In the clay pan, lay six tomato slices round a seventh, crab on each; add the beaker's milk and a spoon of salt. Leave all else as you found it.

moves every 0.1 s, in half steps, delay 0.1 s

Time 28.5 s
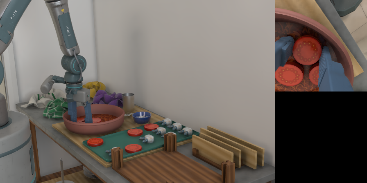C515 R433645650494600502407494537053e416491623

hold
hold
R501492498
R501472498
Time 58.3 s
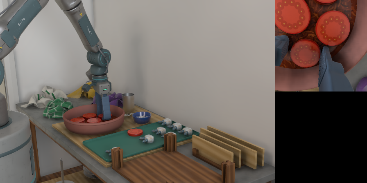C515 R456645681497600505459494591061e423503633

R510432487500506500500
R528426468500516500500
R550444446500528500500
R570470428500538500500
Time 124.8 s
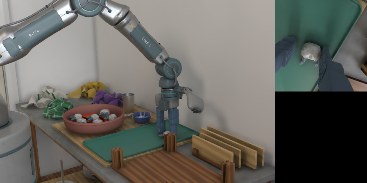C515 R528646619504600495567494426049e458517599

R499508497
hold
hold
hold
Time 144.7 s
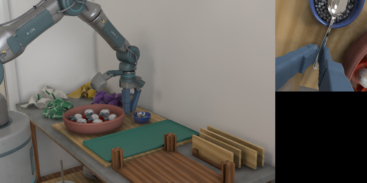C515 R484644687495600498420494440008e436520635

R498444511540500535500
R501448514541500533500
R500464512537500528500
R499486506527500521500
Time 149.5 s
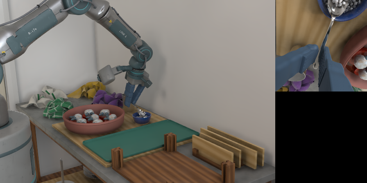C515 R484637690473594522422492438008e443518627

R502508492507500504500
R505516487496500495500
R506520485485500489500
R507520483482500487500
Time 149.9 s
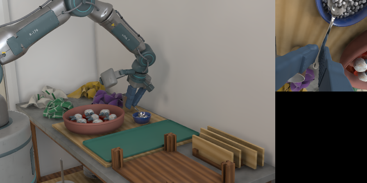C515 R485639688471592525422493437008e445520625

R507518483480500486500
R505514484479500485500
R500510488476500481500
R496506491474500480500
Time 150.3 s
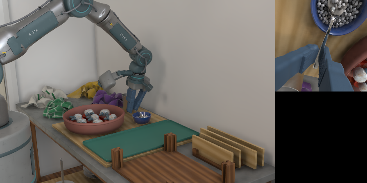C515 R487643686480597511422491439008e443521628

R493504496473500479500
R495504497469500477500
R494500499466500475500
R496492500464500474500
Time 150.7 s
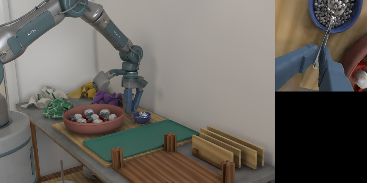C515 R486645685495600491420491440008e438521635

R497484498467500476500
R499480497476500481500
hold
R499492497
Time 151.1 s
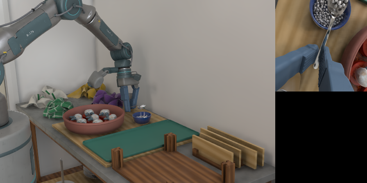C515 R485642685510595472419492442008e432524642

R499496497500500500500
hold
hold
hold
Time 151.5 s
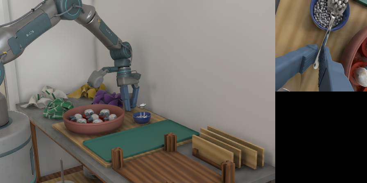C515 R485642685510595472419492442008e431524643

hold
hold
R497480498
R495462497
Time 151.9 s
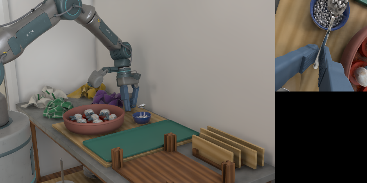C515 R485642685510595472419492442008e431524643

R482444494
R468442491
R446452489502500501500
R429470486502500504500
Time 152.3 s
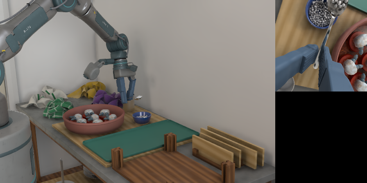C515 R481632684511595472419492442008e428517640

R419486485504500505500
R416494486
R416498486502500504500
R416498486504500505500
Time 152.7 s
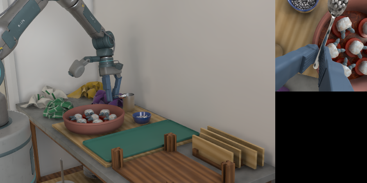C515 R465630682509596474419492442008e420506638

R417496484504500505500
R417496484504500505500
R425498486
R438498487502500504500
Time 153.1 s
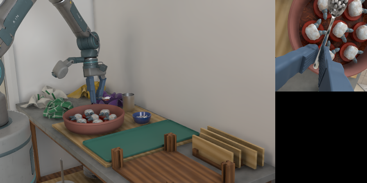C515 R448630679507597477419492441008e412499636

R457504491
R474506494504502505500
R487498495516502512500
R495484497531500523500
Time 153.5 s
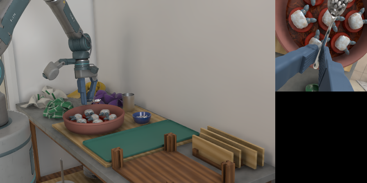C515 R440631677504598479419491442008e408497635

R500470493545500533500
R501466494552500537500
R505462491554500538500
R508460486554500538500
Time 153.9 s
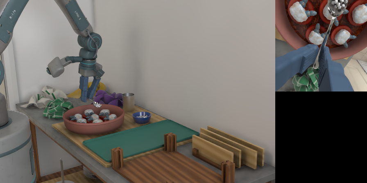C515 R440626677481598510421491439008e414490623

R512456479556500540500
R517454475556500540500
R520454470556500540500
R525456466556500540500
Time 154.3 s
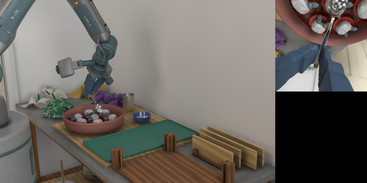C515 R443617673456579544424493436008e425489611

R529458459556500540500
R528462456554500538500
R523468460544500532500
R515476470533500524500
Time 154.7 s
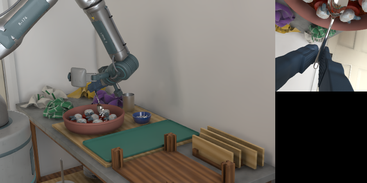C515 R449609665440543567424498434008e442498602

R506486482518500513500
hold
hold
hold
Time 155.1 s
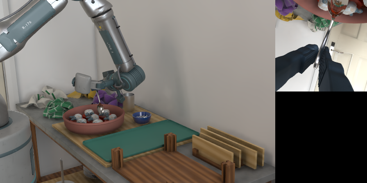C515 R451607662437530572424499435008e449504598

hold
hold
R497500501
hold
hold
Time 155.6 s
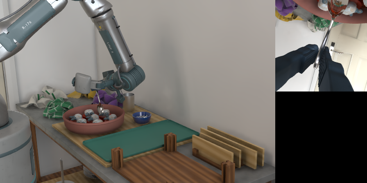C515 R451607662437531572425498434008e449504599

hold
R499472502497500501500
R506452506492502502500
R526460520470510503500
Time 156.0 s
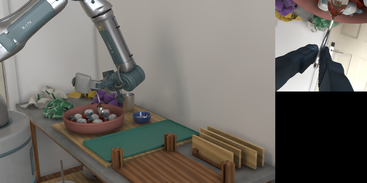C515 R451606662437531572424498435008e448504598

R544490535451520508500
R559516546438528510500
R563528546437534509500
R564532545438540508500
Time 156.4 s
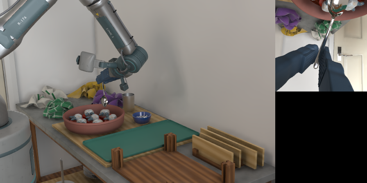C515 R459603669443549566418476448008e442498601

R563532544440542504500
R563532544442546503500
R564530545444550500500
R565532543448552497500
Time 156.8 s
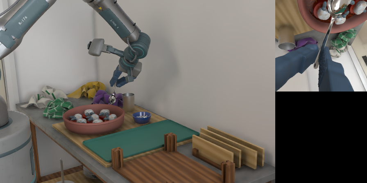C515 R472610678457573554411457488008e439499608

R565532543449554496500
R565530543453556493500
R564530542455558490500
R565534540460560486500
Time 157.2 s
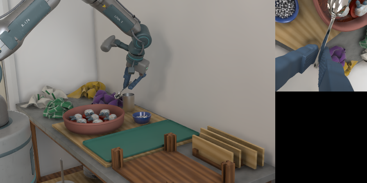C515 R486617688476590536415463536008e438504617

R563542539463560483500
R553558533470550485500
R538572522479538488500
R521580508489522491500
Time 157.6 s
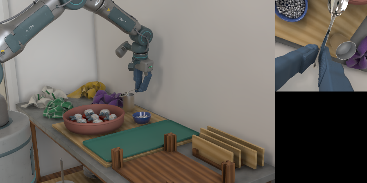C515 R498625697496599516435485574008e439516629

R507576500
R499570495
R496560495
R498544496
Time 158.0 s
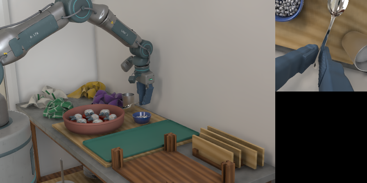C515 R501641698501599511442491581008e442527634

R498526496
R499510497
hold
R499498497
